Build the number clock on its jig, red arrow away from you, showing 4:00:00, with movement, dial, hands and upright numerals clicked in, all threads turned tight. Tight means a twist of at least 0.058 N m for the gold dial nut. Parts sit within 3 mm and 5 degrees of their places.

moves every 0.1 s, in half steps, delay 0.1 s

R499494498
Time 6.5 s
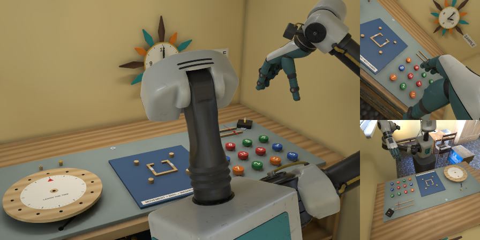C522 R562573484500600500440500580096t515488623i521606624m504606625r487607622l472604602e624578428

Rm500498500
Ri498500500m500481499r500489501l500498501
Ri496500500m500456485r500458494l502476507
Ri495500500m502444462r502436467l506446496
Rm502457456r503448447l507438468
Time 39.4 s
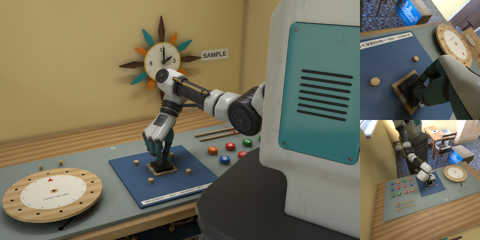C522 R486634505500600499439499421000t515538624i517554626m507545563r490543556l478542551e544579463

Rt500497500i499502500
Rt500496500i499504500m500500501
R501500498t500496500i500504500
R501506496t500499500
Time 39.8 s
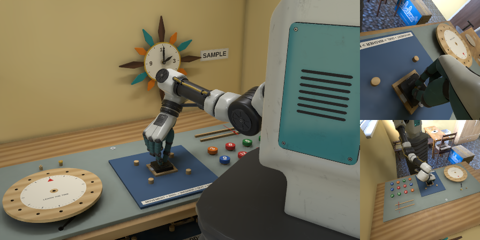C522 R486634505500600500439500421001t515535624i516557626m507545565r491542558l478542552e544579463

R501510496i499503500
R501516496i499504501
R501522496
R501526496i499505501
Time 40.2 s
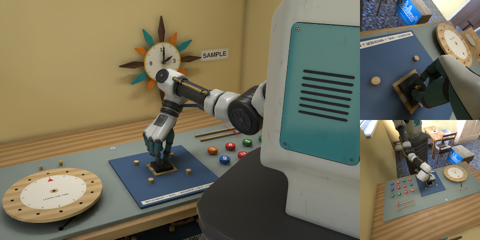C522 R486634506500600500439500421003t515533624i516558625m507545565r491542558l478542552e543579463

R501530496
hold
Rt500501500i498506502
hold
hold
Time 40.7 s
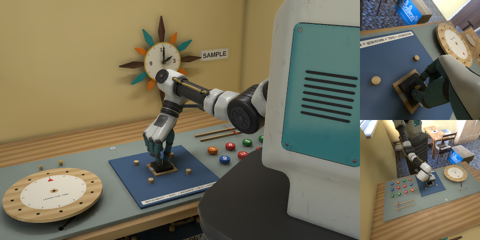C522 R486634505500600500439500421003t515534624i516558625m507545565r491542558l478542552e543578464

R501514496t500494500i497515501m500500502r500499504l500500501
R501498496t500493500i497517501m500497505l501497503
R499476496t500491501i497518501m500498505r499499503l500499503
R497454495i498514501m500500503r499500502
R499442496t500499500i500499499m500500502r499500502l501498503
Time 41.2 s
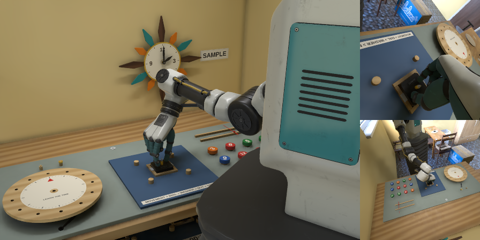C522 R486633506500600499439500421015t515528624i514572626m507543569r491541561l478540555e544579463

R504446495i501492500m500500502r500500502l501498503
R504466495t500502500i501491500m500500502r500500502l501499503
R503484497i501494500m500500502r500500502
Rm500500502r500500502
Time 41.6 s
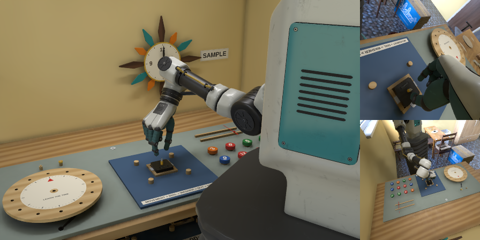C522 R486624505500600500439500421014t515527624i514569626m507543571r490541564l479539558e546579464

Rm499500502l500500501
Rr500500501
Rt500499500i500502500m500501502
Rt500491502i500512502m500501513
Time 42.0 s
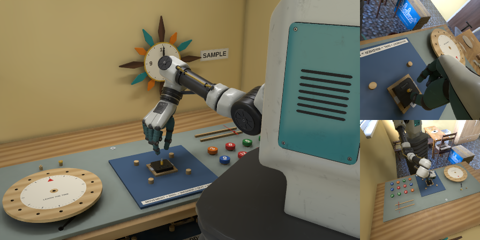C522 R486624505500600500439500421013t515527625i515567626m506543573r490541566l479539559e546579464

Rt500477502i501524502m499513535
Rt500467499i504532499m498542547
Rt500469496i508526497m499558537
Rt500480496i507516496m501545517
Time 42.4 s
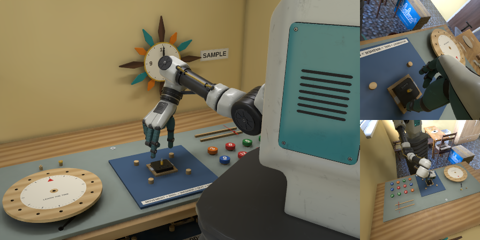C522 R486624505500600500439500421064t515502626i517595627m505566617r490541566l478539559e546579464

Ri505507498m502527503
Rm502512500
Rm501507500
R495496495502510499500t500516502i500491500m500489500
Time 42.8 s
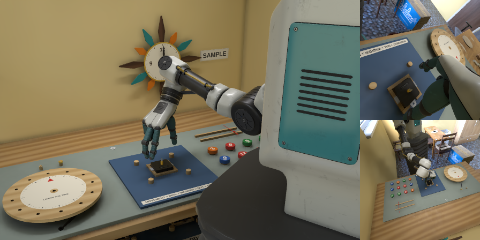C522 R486624505500600500439500421096t515487623i524603625m506605625r490541566l478539559e546579464

R486496490506530493500t500517502i500489500m500488500
R480494484512550489500t500515501i500489500m500489500
R472492480513564483500t500510500i500490500m500489500
R469492479514572481500t500511500i500488500m500488500
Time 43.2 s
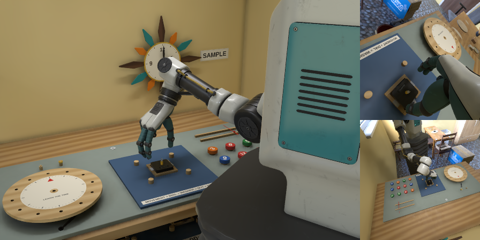C522 R483624504506600504423507437074t515504625i523592625m506594626r490541566l478539559e547583461

R466494480512574480500t500513500i500489500m500488500
R468494483508576479500t500511500i500489500m500488500
R468492483507576477500t500509500i500488500m500488500
R467492484503574476500t500509500i500488500m500487500
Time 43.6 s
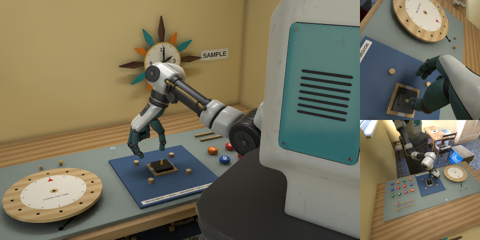C522 R478623501522598503404522483045t515518625i523578626m506578626r490541566l478539559e543589451

R467494484500574477500t500510500i500494500m500489500
R469494485498574477500t500504500i500494500m500494500
R471494486494576477500t500504500m500497500
R473494486491574479500t500503499i500496499m500497499
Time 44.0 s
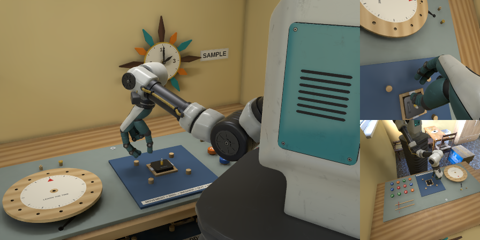C522 R472622497535593487413537531026t515526625i523568626m506566626r490541566l478539559e532586444

R472494488489574480500t500502500i500499500m500499500
R473494486486574482500
R475492487484576483500m500501500
R477494487483574487500
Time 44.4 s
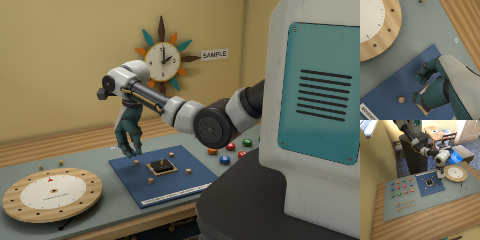C522 R466622494534586461444552564022t515528625i524566626m506565626r490541566l478539559e522579444

R477494487482576489500
R477494485479574492500
R479494486479576494500
R480494484478576498500
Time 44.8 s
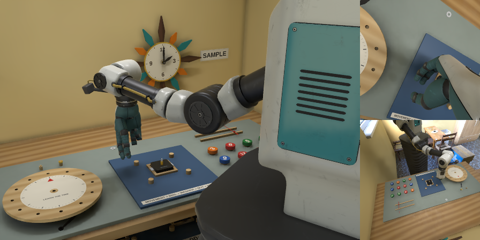C522 R460621491513577437484564575023t515528625i524566626m506565625r490541566l478539559e517572447

R480494482479576500500
R480494482479574502500
R483496481480574505500
R483496481479576509500
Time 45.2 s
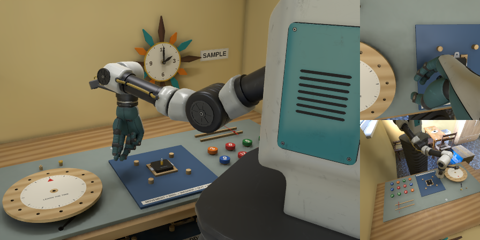C522 R455620488477566429520575563023t515528625i524566626m506565625r490541566l478539559e518571448

R481496478480576511500
R481504478482574514500
R482524476485570515500
R485546479490556514500
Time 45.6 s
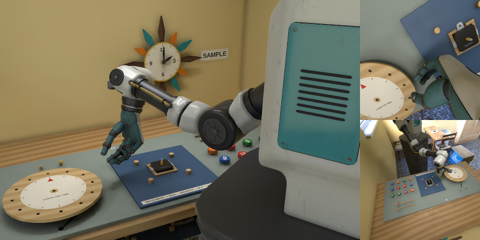C522 R450620485439554442540584537023t515528625i524566626m506565625r490541566l478539559e525581445

R490560485493534509500
R496554493497516503500
R499532498
hold
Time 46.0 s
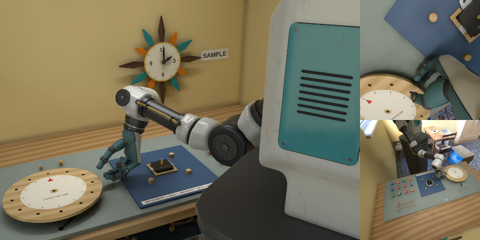C522 R447631483425549455542587524023t515528625i524566626m506565625r490541566l478539559e530587440

hold
R503496497
R501498496
R490508491
R477518485
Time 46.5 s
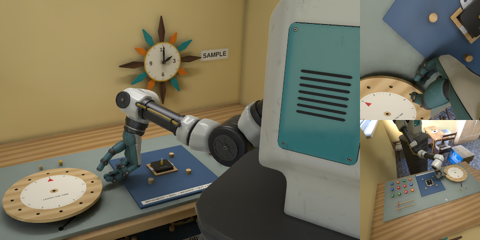C522 R447632483425549456542587524023t515528625i524566626m506565625r490541566l478539559e530588439

R465516478
R461506476501500502500
R470494481497500510500
R487492488491500516500
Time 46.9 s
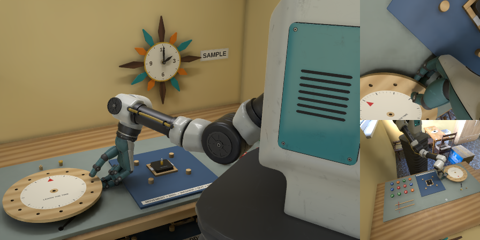C522 R441635480425548455542588524023t515528625i524566626m506565625r490541566l478539559e526585438

R502488499487500525500
R508486502483500531500
R508484502482500534500
R506484500480500534500m500499500
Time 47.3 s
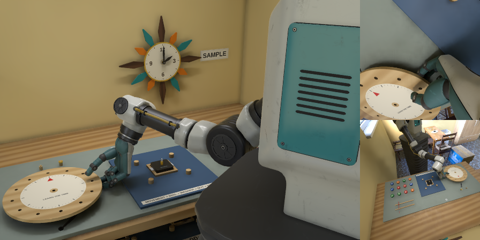C522 R440633479419533452528594517023t515528625i524566626m506566625r490541566l478539559e530588440

R506486500483500531500
R506488502487500523500i500499499
R504490501492500514500
Ri500498499m500498499
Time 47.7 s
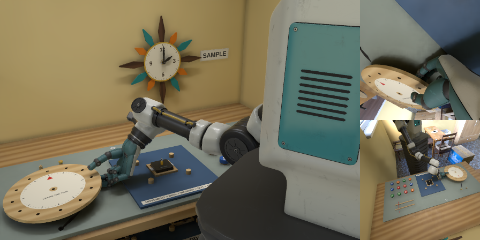C522 R440630480414510450508599506023t515528625i524566626m506566626r490541566l478539559e537590443

hold
hold
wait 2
R503498497
Ri500499500
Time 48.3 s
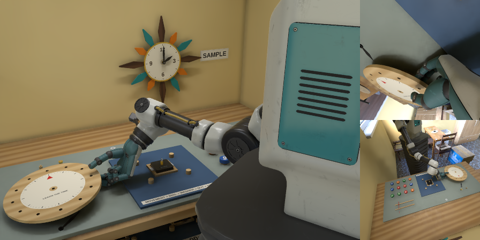C522 R441629480414507450506600504022t515528625i524565625m506565625r490541566l478539559e538590444

hold
hold
Rt500507499i500501500m499500500
Rm500501500
hold
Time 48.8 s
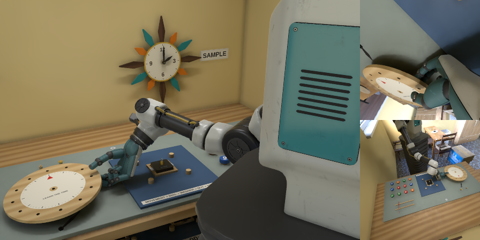C522 R441630480414507450506600504020t515531624i524566625m506566625r490541566l478539559e538590444

Rt500504500
hold
Rt500503500
Rt500503500
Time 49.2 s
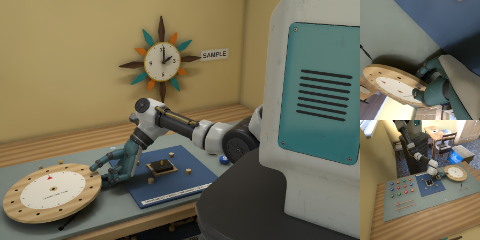C522 R441630480414507450506600504016t515536624i524567625m506567625r490541566l478539559e538590444

R501496496t500503500
Rt500503500
Rt500503500
Rt500503500
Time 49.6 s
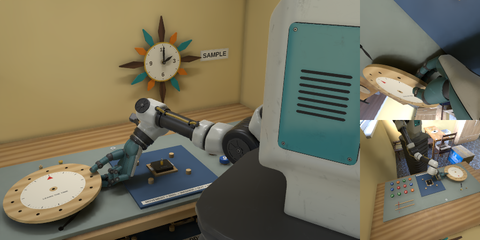C522 R441630480414507450506600504012t515540624i524567625m506567625r490541566l478539559e538591444

Rt500503500
Rt500505498i499497499m500496499
Rt502517492i499490497m499490496r500500498l500501498
Rt504528484i498484495m499484493r500500497l501500497
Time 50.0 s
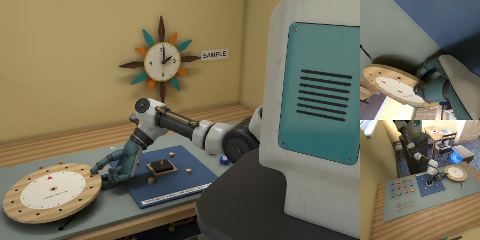C522 R441630480414507450506600504007t515544623i523566625m506566625r490541566l478539559e538591444

Rt505530481i498482494m499483492l501501497
R501486498499500502500t504529482r500500497l501501498
R499464498499500504500t504528483r500500497l501501498
R497442497496500505500l500500498
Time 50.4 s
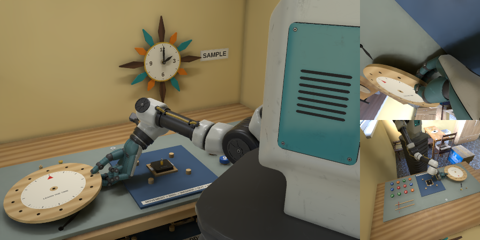C522 R441629480414506450505600503003t516546622i524564625m506564624r490541562l479540556e539591444

R497428495496500507500r500500497l500500498
R510430503495498509500
R536444519t505531481i497485495m499485494r500501497l500501498
R564464537496496505500
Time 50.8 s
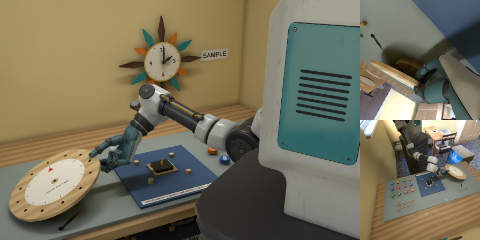C522 R442616480414502449502600501005t515543623i524562624m506563623r490541559l479540554e541591445

R584482549499496504500
R592492555499496504500t505533481m500486495r500501498l500501498
R594494556499496502500
R593494553499494502500
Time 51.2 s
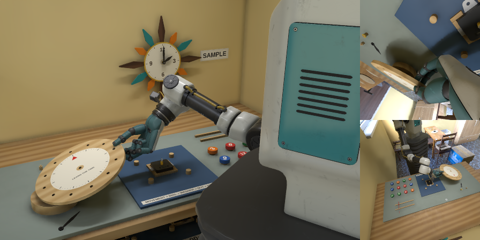C522 R458613490415501447500600501005t515543623i523563624m506563624r490542557l478542552e554591453

R593494553499494502500
R593496553
R595498554499496502500
R593498553499496502500
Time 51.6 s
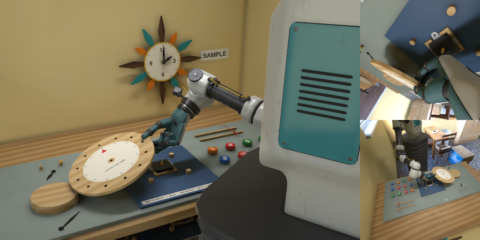C522 R477613501417501445501600501005t515543623i523562624m506563624r490542556l478542551e569587463

R593500553499494502500
R592502551
R589504546497496503500
R586508541497496503500
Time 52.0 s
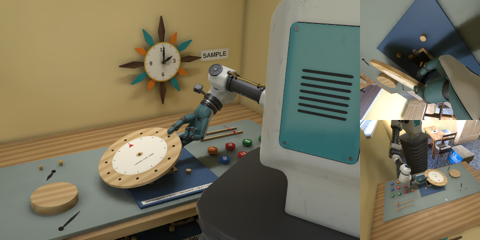C522 R495614512418501442500600501005t515543623i523562624m506563624r490542556l478542551e580580470

R579510537
R561510528499498502500
R532504511
hold
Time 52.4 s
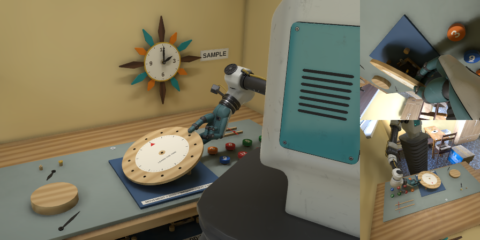C522 R509617520419500441499600500005t515543623i523562624m506563624r490542556l478542551e584574474

hold
R499494496
hold
hold
R499496498499504502500
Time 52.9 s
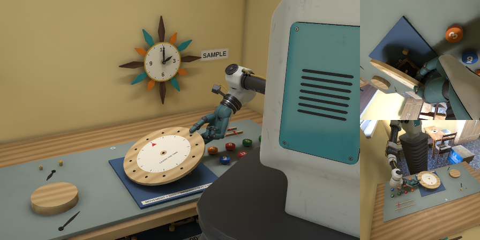C522 R509617519420500441500600500005t515543623i523563624m506564624r490542556l478542551e584574474

R497496497499508502500
R495496496498512501500t504533480i499486495r499501500
R495494495498512499500
R497494495502508494500
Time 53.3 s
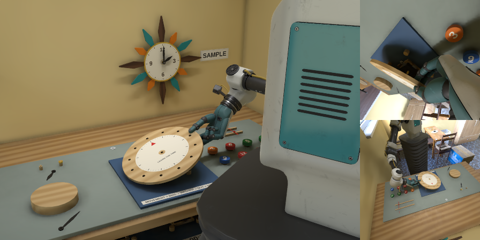C522 R509617520417500444499600500005t515544623i523563624m506564624r490542556l478542551e586574474

R499496496507504491500
R501496498508500488500
R501498496508500488500
R499496496508500488500
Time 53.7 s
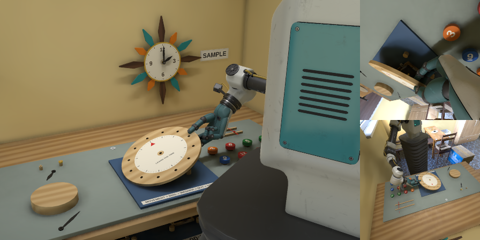C522 R508618520415507448506600503004t515544623i524562624m507564624r490543556l478542551e589575473

R499498496507500490500
R501496498507500491500
R501498498504500493500
R501496498504500495500
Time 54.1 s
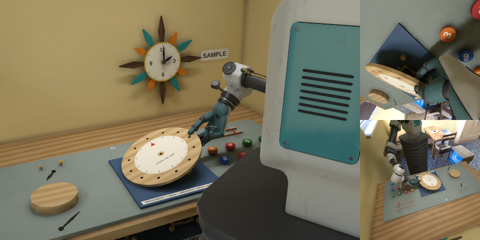C522 R508618520416516448514599508004t515545623i524563624m507564624r490543556l478542551e590575472

R499496498
hold
hold
hold
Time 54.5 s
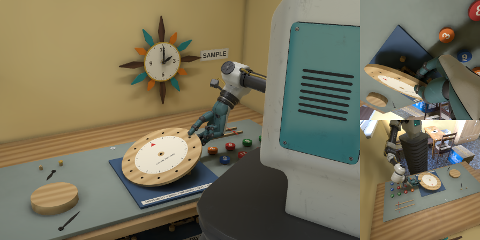C522 R508618520416519448516598510003t515545622i524563624m507564624r489543556l478542551e589575472

hold
R499496496
hold
R499496496t505531481i497485494
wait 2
R499494496t504524487i499488496m499488495
R500496494t503518491i499491497m499492497
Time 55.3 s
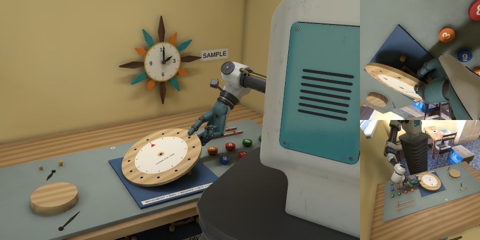C522 R508618520416519448516598510003t515545622i523563624m507564624r489543556l478542551e589576472

R501506496t502514494i500493498m499494498
R505516497t502511496i499495499m499495499
R504524499501500498500t501508497m500496499
R504524499501500496500t501507497i499496499m500497499
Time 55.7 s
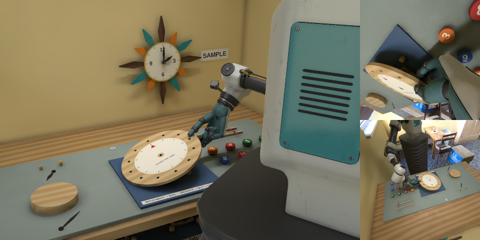C522 R508620519416519448516598510005t515545623i524564625m506564625r489543556l478542551e589576472

R502522499504500495500t501506498
R502516499507500491500t501505498i500496499m500497499
R501514498507500490500t501504498
R501514498508500488500i500496499
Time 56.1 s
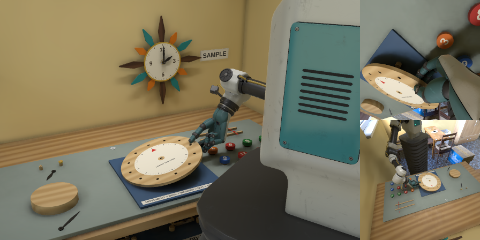C522 R509625520417523449520597512005t515545623i523565625m506565625r489543556l478542551e587578471

R501514498508500488500t500503499
R502512499508500488500m500498499
R502508499507500491500t500502499i499497499
R504502499
